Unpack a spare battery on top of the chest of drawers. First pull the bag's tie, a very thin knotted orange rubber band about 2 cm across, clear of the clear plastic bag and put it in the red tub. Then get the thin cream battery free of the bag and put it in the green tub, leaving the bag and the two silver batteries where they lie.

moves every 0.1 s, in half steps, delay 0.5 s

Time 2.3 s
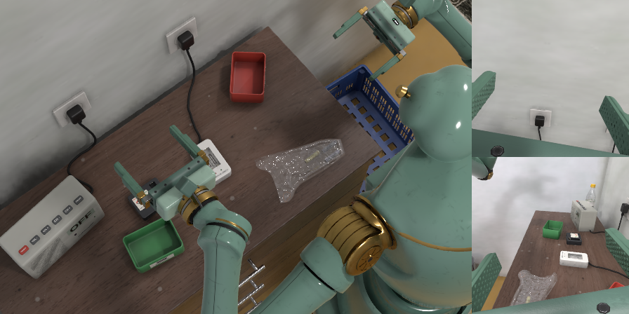C568 R553870454423507436437472573110e646910461 L451812378435507576576515563110e486867293

hold
R501494498e511488509 L501494498
R501480498e526462519 L502480497e496490507
R504462498502500501500e535436524 L505462496502500501500e494476510
R504450498e533424523 L505448496e493460508
R503446499e525424521 L504446498e493452505
R502452501e518432513 L500452500e495454504
R499458502e515438506 L499458502e499458502
R500458500e515438506 L500458500e500456500
R500460500e515438506 L500458500e499458502
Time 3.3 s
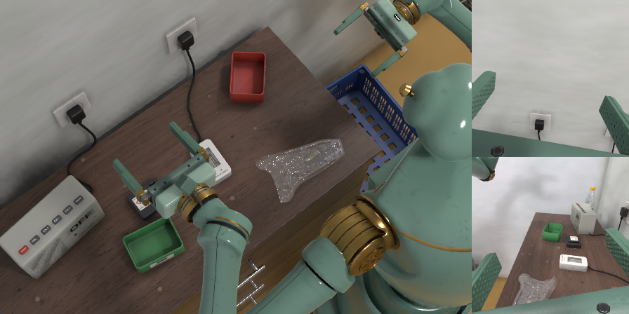C568 R553864453423507436437471572110e650902465 L451806377435506576576515563110e486864294

R500468500498500499500e516442504 L499468502e502468504
R499484502e513456501 L498486503498500499500e504484505
Re509480500 Le501496505
hold
hold
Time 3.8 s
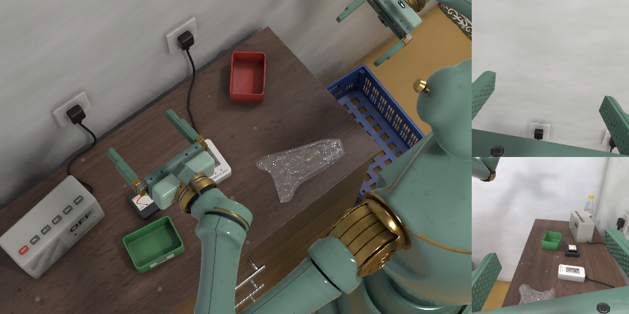C568 R553852454423507436437471572110e655884468 L451794377435506576576515564110e485852295

hold
R499512493502500497496 L504518514494506499495
R498530487503502490490 L508546530486512497485
R496546484505504487500 L511574545480516495500
R493556480507504483492 L515590555476520493492
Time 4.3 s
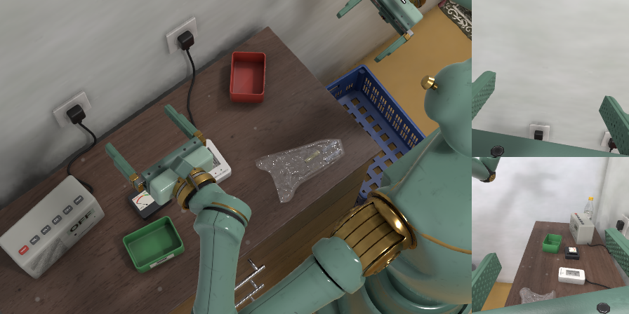C568 R553849454423507436437472573110e658875469 L451791378435507576576515563110e485848296

R493566475507504479500 L518600557474522492500
R493572473507504476492 L522604554474522492491
R494574471508504477500 L526608552474522492500
R493576473508504477492 L531608547474520492493
R493576473508504477500 L535606543477520492500
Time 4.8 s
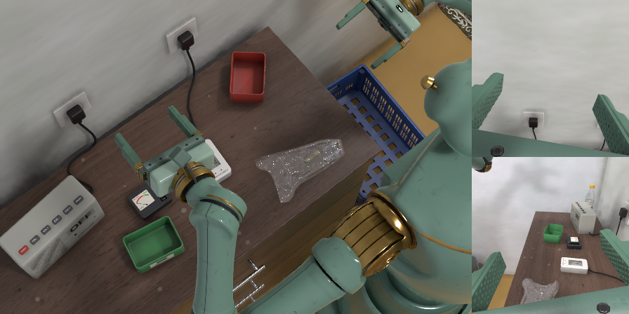C568 R552856451423514438436475573092e659875468 L452803385443517580582520554087e486849296

R493574473508504477492 L537606540477520492492
R494572471508506477500 L541604537478518494500
R494574474508506477500 L546604533478518494493
R494574474508504477500 L550604529479518493500
R494574474508504477500 L555602525479518493493
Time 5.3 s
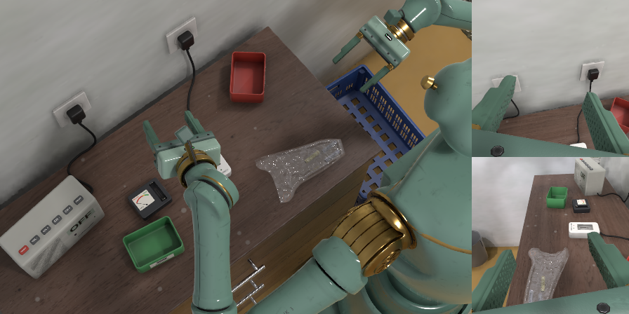C568 R549876444426534442435484574076e660875468 L459831400460540583592524532071e487851295

R494572474508504477500 L560600520478518494500
R495572472508504477497 L566598514478520494495
R496566475507504479497 L568596509479520493500
R496556479507504483500e477518484 L574594503479518493500
R497542485505504487500 L577592498476518493500
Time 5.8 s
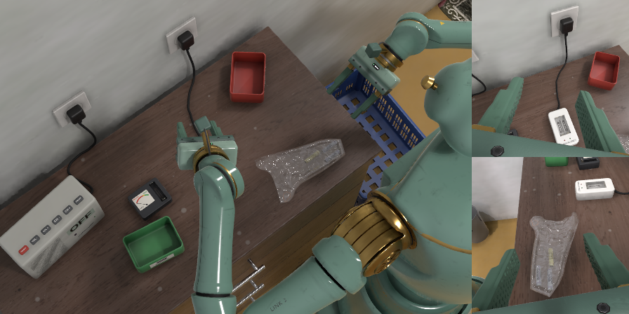C568 R547897437432552448435492576068e657878466 L470860409477558578597522512049e485849296

R500528488503502490500 L581588491476520493500
R501514494 L583584483474522492500
R499504497501500498500 L587580476474522492500
L586572471474522492500
L583564467474520492500
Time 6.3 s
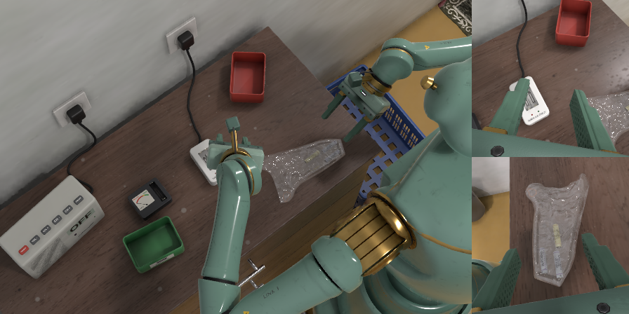C568 R545914430441567454438499578065e650882464 L489886412493574567598517491044e484855303

L566550469479516493500
L547532474484512496500
L525514484490508497500
hold
L500500500
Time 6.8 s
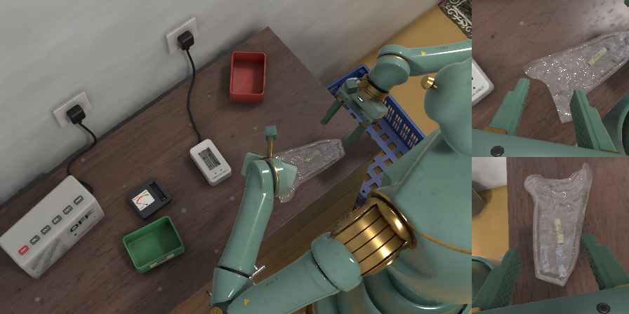C568 R545917429444569455438500578065e648883463 L511908406510587548595506469044e486865310

L500500500
R500502500500500500482
R500522496499500502500
R500542491498500503483
R501556489
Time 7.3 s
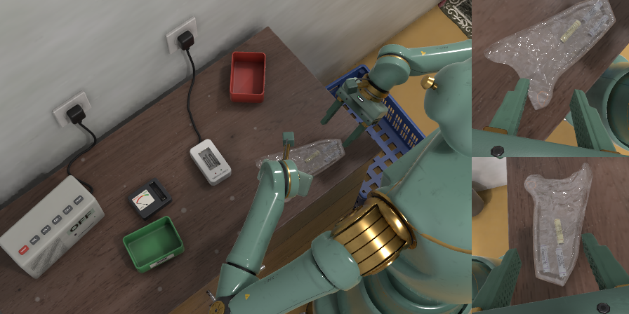C568 R545917429444569455438500578065e648883463 L519914402516591538592500462044e487868312

R501560489498502503500
R500550491
R501536494
R500530496500500500500
R499528497
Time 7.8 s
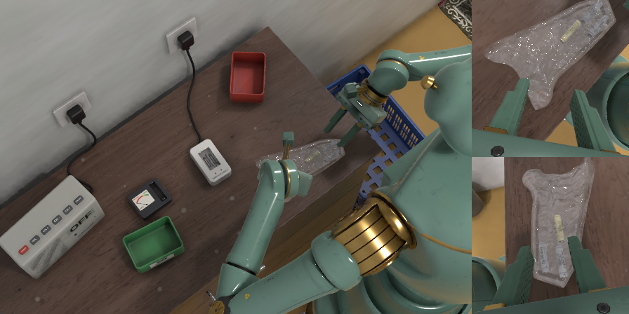C568 R545923428443568455438500578037e649885461 L519914402516591538592500462044e487868313

R500518500
hold
hold
hold
hold
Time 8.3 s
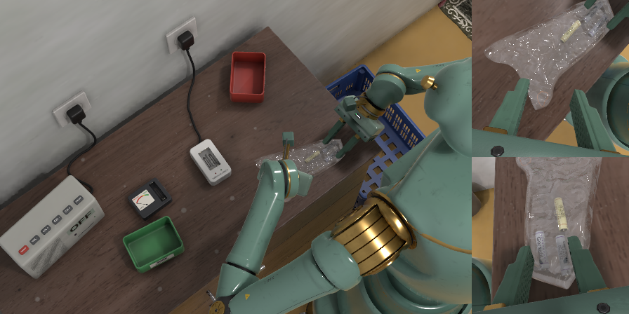C568 R545935426442567454438500579037e649888456 L519914402516591538592500462044e487868313

hold
hold
hold
hold
hold
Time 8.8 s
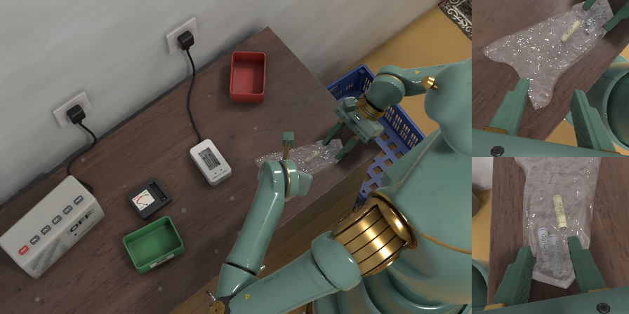C568 R545936426441567454438500579037e649889455 L519914402516591538592500462044e487868312

hold
R501504503501504498500 L499504497499500502500
R501504505501508498500 L498510492496500502496
R501504507501514498500 L497516489495500501500
R501504510501518498500 L495520488495500501500
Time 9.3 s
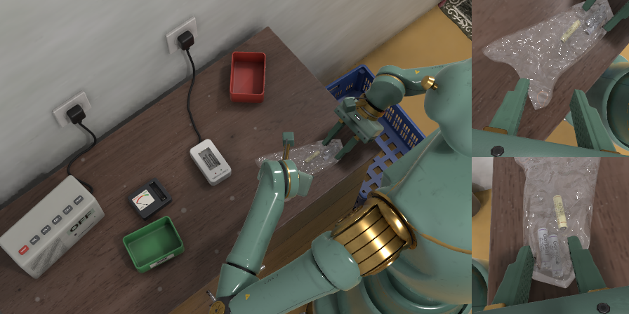C568 R545936426441566454438500579037e649889455 L519914402516591538592500462044e487868312

R500504512500520500500 L496522486494500503500
R501504514500522500500 L497522485494500503500
R502504513501522498500 L496520486494500503500
R501504510501518498500 L495516488494500503497
R501504507501514498500 L496512491495500501500
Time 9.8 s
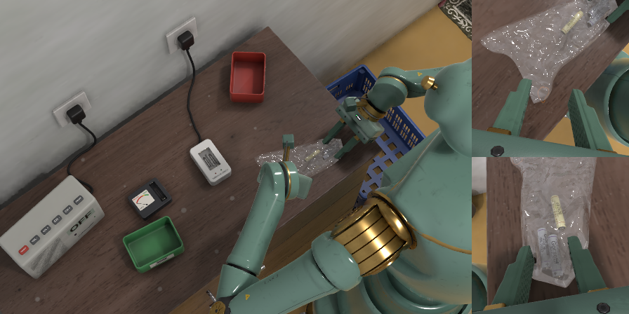C568 R545936427438567458444500583037e650889454 L519917400515592535592500462040e488868312

R501504507501510498500 L499510495
R501504505501506498500
R501504503 L501500498499500502500
L500500500
hold
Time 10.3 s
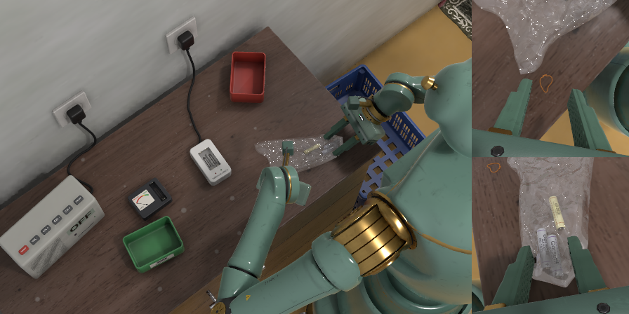C568 R545936430432566469459500591037e654892449 L518922396512595530592500462037e488869311

hold
L500498500
hold
hold
hold
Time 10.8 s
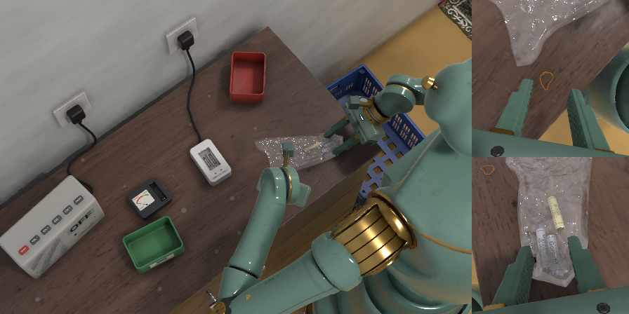C568 R545936431431566472462500593037e655892448 L518923396512595529592500462037e488869311

hold
hold
hold
hold
hold
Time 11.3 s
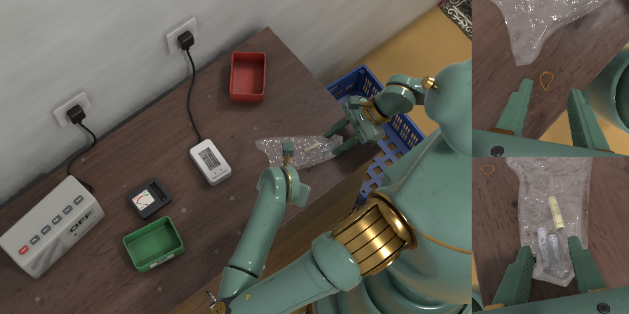C568 R545936431431566472462500593037e655892448 L518923396512595529592500462037e488869312

hold
hold
hold
hold
hold
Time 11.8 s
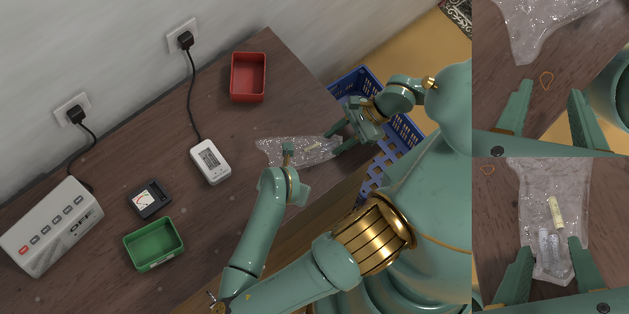C568 R545936431431566472462500593037e655892448 L518923396512595529592500462037e488869312

hold
hold
hold
hold
hold
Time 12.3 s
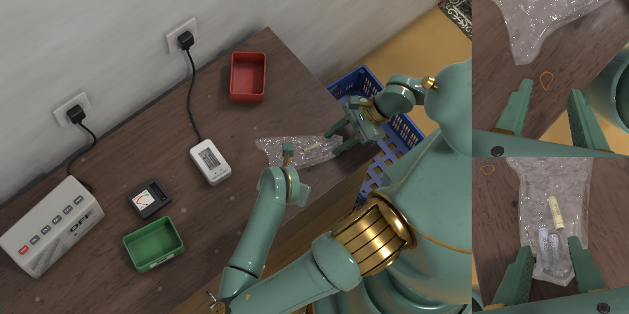C568 R545936431431566472462500593037e655892448 L518923396512595529592500462037e488869312

hold
hold
hold
hold
hold
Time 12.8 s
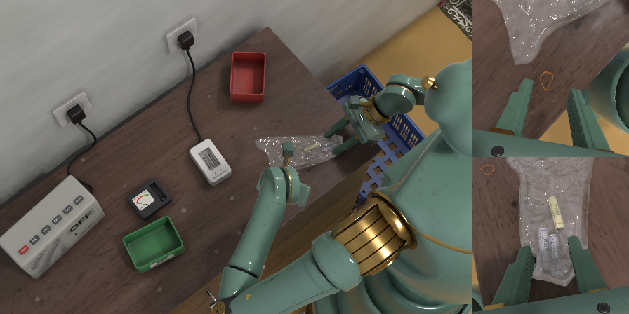C568 R545936431431566472462500593037e655892448 L518923396512595529592500462037e488869312

hold
hold
hold
hold
hold
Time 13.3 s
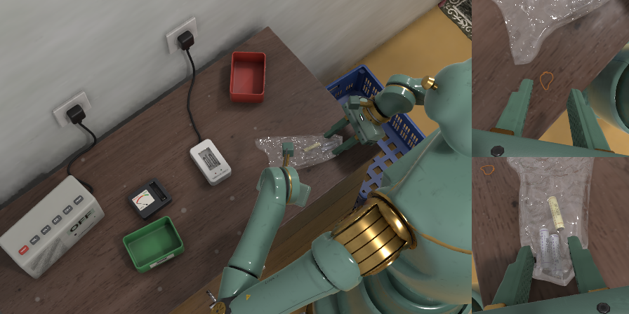C568 R545936431431566472462500593037e655892448 L518923396512595529592500462037e488869312

hold
hold
hold
hold
hold
